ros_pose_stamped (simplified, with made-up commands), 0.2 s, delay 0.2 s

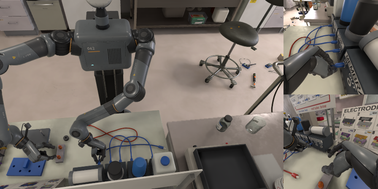R 491 -324 952, -18 65 -74, 97 25 -1, 19, tips 26 20 124, 26 72 125, 6 40 65, -13 38 59. L 542 -87 896, 59 -11 -80, 16 -96 25, 0, tips 25 -38 123, 24 -52 122, 6 -40 65, -13 -38 59. Base. Camera 918 36 1937, -61 14 -78, 15 99 6
right_pose: {position: {x: 0.4908, y: -0.3240, z: 0.9524}, orientation: {x: -0.572, y: -0.735, z: -0.219, w: 0.291}}
right_gripper: {position: 0.0192}
right_thumb: {thumb_x: 0.0259, thumb_y: 0.0204, thumb_z: 0.1241}
right_index: {index_x: 0.0258, index_y: 0.0719, index_z: 0.1247}
right_middle: {middle_x: 0.0056, middle_y: 0.0402, middle_z: 0.0646}
right_ring: {ring_x: -0.0130, ring_y: 0.0377, ring_z: 0.0590}
left_pose: {position: {x: 0.5415, y: -0.0865, z: 0.8964}, orientation: {x: 0.942, y: 0.116, z: 0.302, w: 0.094}}
left_gripper: {position: 0.0000}
left_thumb: {thumb_x: 0.0253, thumb_y: -0.0377, thumb_z: 0.1234}
left_index: {index_x: 0.0240, index_y: -0.0517, index_z: 0.1216}
left_middle: {middle_x: 0.0056, middle_y: -0.0400, middle_z: 0.0649}
left_ring: {ring_x: -0.0130, ring_y: -0.0376, ring_z: 0.0590}
base: {forward: 0.0000, left: 0.0000, turn_left: 0.000}

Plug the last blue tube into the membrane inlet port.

right_pose: {position: {x: 0.4903, y: -0.3238, z: 0.9527}, orientation: {x: -0.572, y: -0.735, z: -0.219, w: 0.291}}
right_gripper: {position: 0.0191}
right_thumb: {thumb_x: 0.0260, thumb_y: 0.0205, thumb_z: 0.1240}
right_index: {index_x: 0.0261, index_y: 0.0715, index_z: 0.1251}
right_middle: {middle_x: 0.0056, middle_y: 0.0403, middle_z: 0.0645}
right_ring: {ring_x: -0.0127, ring_y: 0.0377, ring_z: 0.0589}
left_pose: {position: {x: 0.5398, y: -0.0857, z: 0.8982}, orientation: {x: 0.941, y: 0.116, z: 0.303, w: 0.094}}
left_thumb: {thumb_x: 0.0253, thumb_y: -0.0465, thumb_z: 0.1226}
left_index: {index_x: 0.0237, index_y: -0.0458, index_z: 0.1191}
left_middle: {middle_x: 0.0056, middle_y: -0.0400, middle_z: 0.0648}
left_ring: {ring_x: -0.0127, ring_y: -0.0376, ring_z: 0.0598}
